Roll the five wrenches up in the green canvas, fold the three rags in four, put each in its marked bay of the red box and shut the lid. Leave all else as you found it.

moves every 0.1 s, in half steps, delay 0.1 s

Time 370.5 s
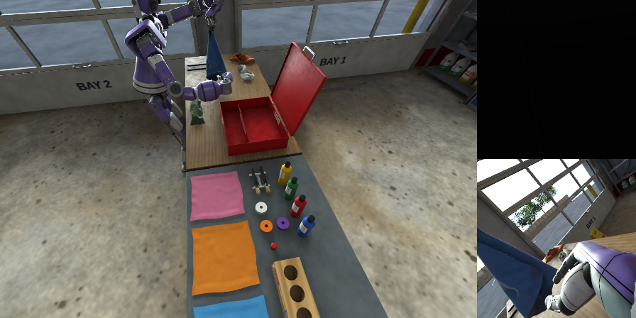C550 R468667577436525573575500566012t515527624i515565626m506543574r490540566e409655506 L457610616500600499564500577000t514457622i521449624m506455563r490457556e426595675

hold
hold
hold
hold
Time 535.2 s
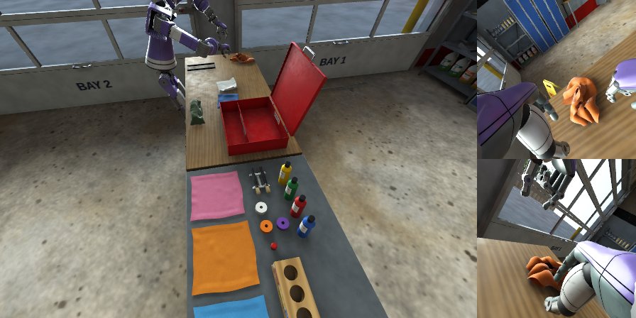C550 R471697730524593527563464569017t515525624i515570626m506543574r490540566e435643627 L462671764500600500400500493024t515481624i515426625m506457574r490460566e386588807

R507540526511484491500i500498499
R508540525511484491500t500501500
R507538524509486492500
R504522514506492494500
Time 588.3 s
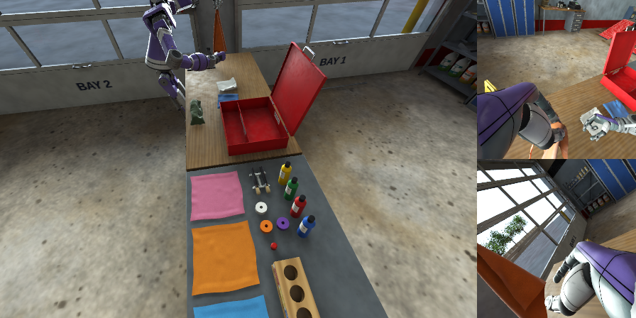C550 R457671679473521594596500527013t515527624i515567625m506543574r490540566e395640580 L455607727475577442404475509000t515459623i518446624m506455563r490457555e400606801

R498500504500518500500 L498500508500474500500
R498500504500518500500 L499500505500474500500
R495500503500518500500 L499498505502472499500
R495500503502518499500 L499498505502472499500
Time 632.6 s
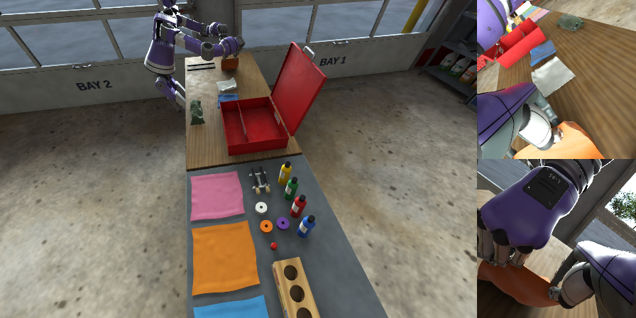C550 R491691698497599515483485597000t517540623i518556624m506545563r490543555e444646622 L466691693497599515483484597000t514459622i516442624m507455563r490457556e422657767

R505520474504500500500 L505518474505500501500
R504520472504500500500 L505518474505500501500
R505520474505500501500 L503520475504500500500
R503520475505500501500 L505520474504500500500t503487495
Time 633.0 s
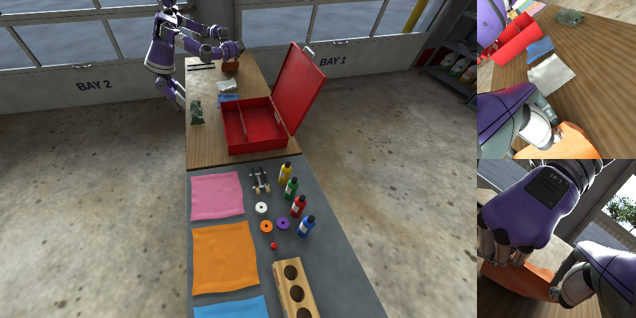C550 R492695692497598519482481597000t517540623i518556624m506545563r490543555e441649619 L467696688496598519483480597000t514459622i516442624m507455563r490457556e423657760

R503520475505500501500e494506490 L503522475507500500500
R505520474507500500500e495506491 L503520475507500500500
R505522474507500500500 L505520474507500500500
R503522475505500501500 L505520474505500501500
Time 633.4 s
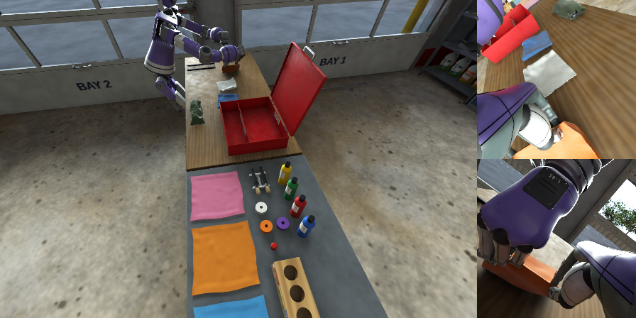C550 R493700686496597524483476596000t517540623i518556624m506545563r490543555e440651617 L468700682496597524483475595000t514459622i516442624m507455563r490457556e425657754

R504522476505500501500 L503522475505500501500e506492471
R504522476505500501500 L504522476506500499500e510484473
R503520475505500501500 L503520475506500499500e511480472
R503516477504500500500 L503516477505500501500e509482476
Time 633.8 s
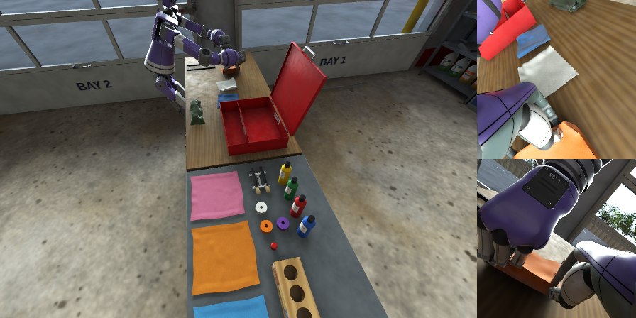C550 R494705681495596528483472594000t517540623i518556624m506545563r490543555e438653617 L469705677495596529483471594000t513459622i516442624m507455563r490457556e427655746

R503514482504500500500 L503512482e505486478
R504512484503500501500 L502512485503500501500e504490479
R502512485503500501500 L504512484e504490479
R501514483503500501500 L501512483503500501500e503492477
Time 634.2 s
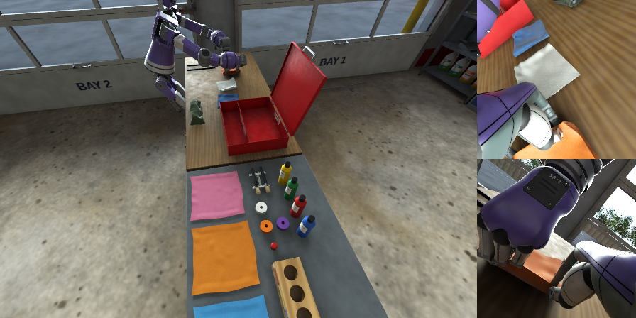C550 R494708677495595531483469593000t517540623i518556624m506545563r490543555e438655617 L469708673494595532483468593000t513459622i516442624m507455563r490457556e428652741

R503510482503500501500 L503510482e503488477
R504512484503500501500 L503512482503500501500e501488474
R502512485503500501500 L503512486503500501500e502492476
R501508490 L501506490502500499500
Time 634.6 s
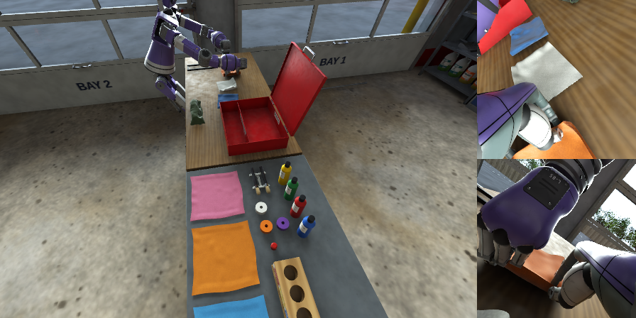C550 R495710673494594533483466593000t517540623i518556624m506545563r490543555e438656618 L470711669493594534484466592000t513459622i516442624m507455563r490457556e429650735

hold
hold
hold
Ri501484494
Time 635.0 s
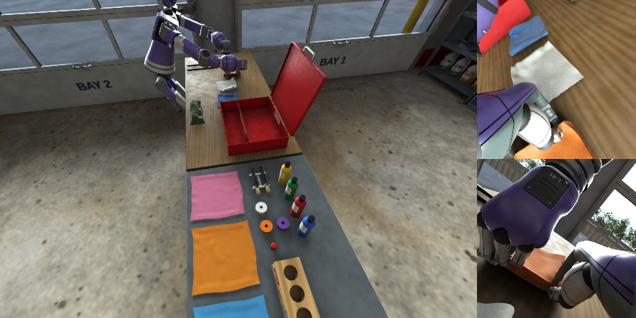C550 R495711673494594534483466592000t517540623i518556624m506545563r490543555e438656618 L470711668494594534483465592000t513459622i516442624m507455563r490457556e429649734

Rt500513495i500486494
Rt500512495i500486494
Rt500508497i501490496m500500502r500499502 Lt503491497i502511496m500500502r500501502
Rt500501500i500498499m500500504r500498506 Lt502500500i500504499m500503504r500501505
Rt500494502i500504501m500499510r500497507 Lt502507502i500499501m499501509r500503509
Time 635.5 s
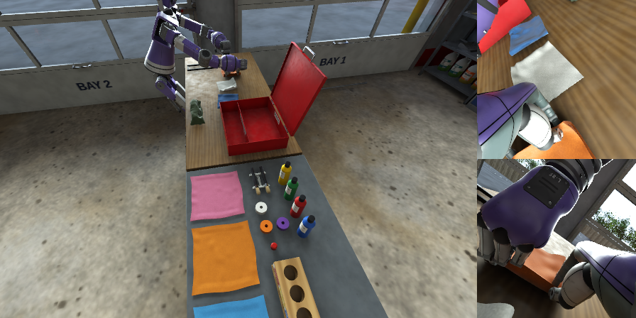C550 R495711673494594534483466592000t516540623i517556625m507545564r490542557e438656618 L470711668494594534483465592000t513459622i516442624m507456564r490457557e429649734

Rt500493501i499505501m500499506r500498507 Lt501511502i499495501m499500506
Rt500490501i499508501r500500505 Lt501511502i499493502m500500504r500501505
Rt500494500i499505500m500500502 Lt500506501i499496501m500500502
Rt499498500 Lt500501500m500500502
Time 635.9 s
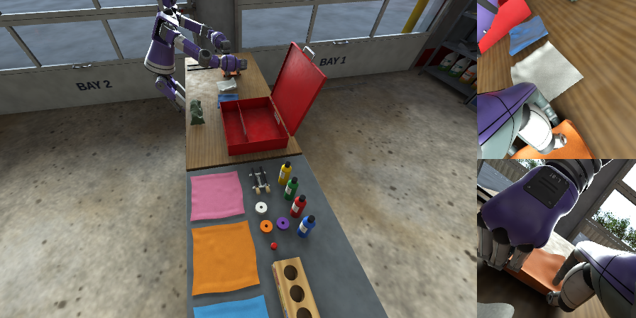C550 R495711673494594534483466593005t515533624i516561625m507544571r490540565e438656618 L470711668494594534483465592006t515468624i515438625m506457571r490460565e429649734

Rt500499500m500500502 Lt500501500i500499500m500500502
Rt500497500i500503500m500500502 Lt500502500i500497500m500499502
hold
Rt500498500
Lt500501500
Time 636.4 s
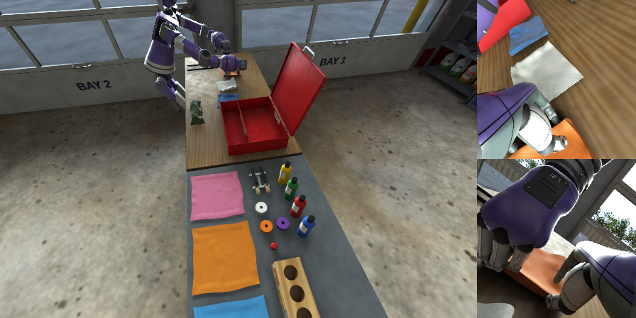C550 R495711673494594534483466593012t515528624i516565625m507543574r490541566e438656618 L470711668494594534483465592011t515472624i515434626m506456574r490460566e429649734

hold
Rt500498500i499502500 Lt500501500i500499500
Rt500497500i499503500 Lt500503500i500497500
Lt500503500
hold
Ri500501500
hold
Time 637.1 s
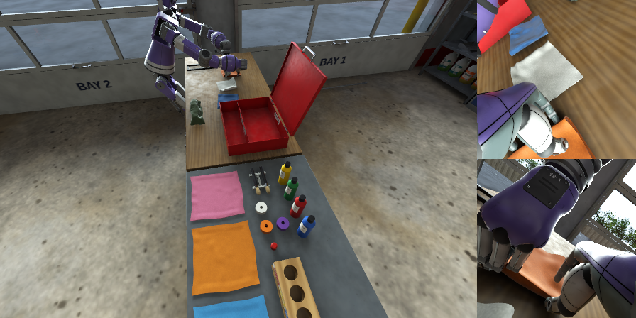C550 R495711673494594534483466593016t515525624i515569625m507544574r490541566e438656618 L470711668494594534483465592016t515475624i515431626m506456574r490460566e429649734

Rt500499500i500501500 Lt500501500
R501498495 L502498496i499499500
R501494490t500499500i500501500 L502496492
R502492487i500501500 L501494490t501501500i500498500
R502494487t500498500i500502500 L502494492t500501500
R503494489 L502494492t500502500
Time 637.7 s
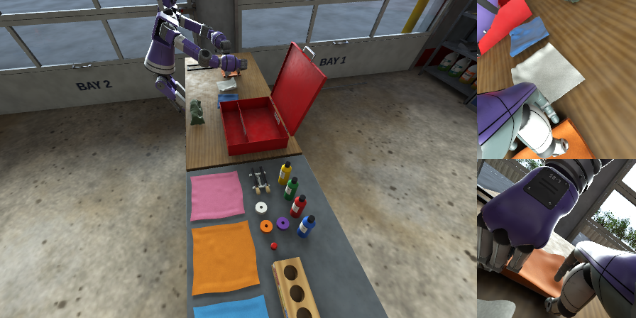C550 R496710671494594534483466593018t515524624i515570625m507543574r490541566e438655618 L470710667494594534483465592018t515476624i515430626m506456574r490460566e429649732

R503494489 L504494491
R502494487i500501500 L503494489t500502500i500499500
R502492487t500498500i500501500 L502492492t500501500
R503484489496500500500 L500484496495500499500t500501500i500498500e505488509
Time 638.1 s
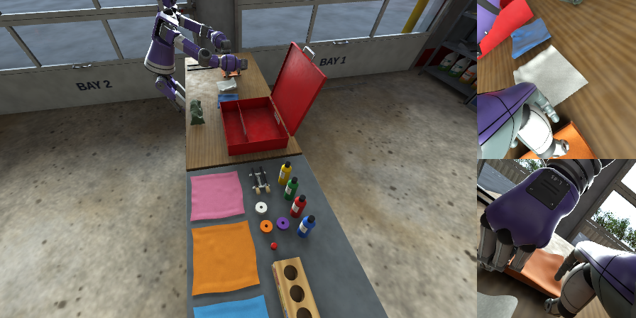C550 R496709668494594534483466593021t515522624i515572625m507543574r490541566e438655617 L471709665494594534483465592020t515478624i515429626m506456574r490460566e429648730

R502476492490500499500i500501500 L499476498490500499500e509482527
R501472495487500498500i500501500 L498472501487500498500t500502500e510486532
R500474496487500498500t501499500i500502500 L498472501486500499500
R501468495486500497500i500501500 L500470500486500499500i499499499
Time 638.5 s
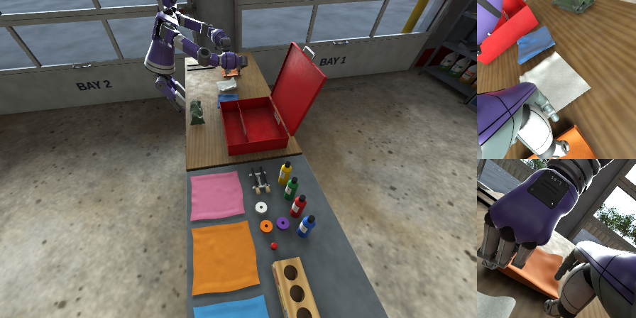C550 R496704666494596528483472594023t514520624i515573625m507543574r490541566e438652614 L471704664495596528483471594022t515479624i515427626m506456574r490460566e430645734

R499472491487500498500t500499500i500501500 L498474504487500498500e505492532
R493468476487504498500t500499500 L492472519488492496500i500498500e505490555
R483470461487510498500t500499500i500501500 L489472537488484496500t500502500e502496576
R478470452487512498500t500499500 L486472546486482497500
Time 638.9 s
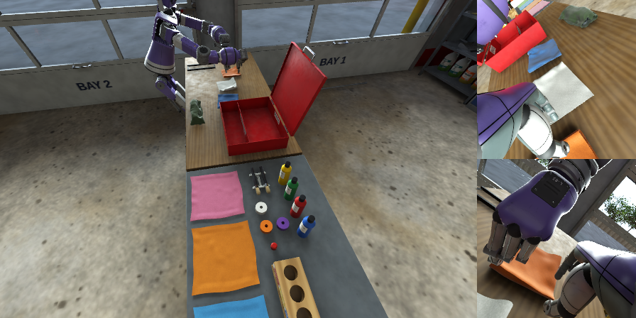C550 R496698663497598518484482597024t515520624i515574625m507543574r490541566e436647609 L470698665497598519480481596024t515480624i515426625m506456574r490460566e431643743

R477468451488514500500t500499500i500501500 L485470549487480498500i500499500
R478468452488514500500t500499500 L484472547487480498500
R478468452487512501500t500498500i500501500e469468456 L484472547489480497500
R478468452487512501500t500499500e469466460 L484472547488482496500
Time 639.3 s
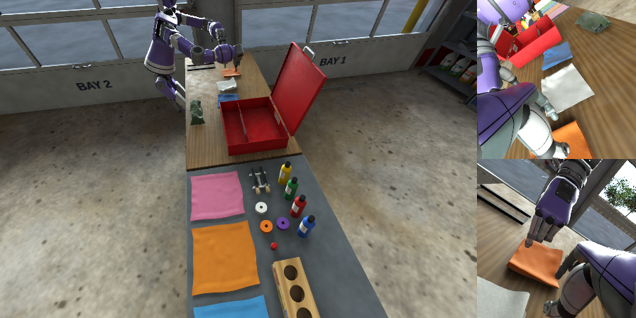C550 R491691652499600508494491599026t515519624i515575625m507543574r490541566e429642597 L467692675498600508466492594026t515482624i515424626m506456574r490460566e429644761

R479470454488512500500 L485474544488482496500
R487482471493508500500 L490484530493488500500
R497494490
hold
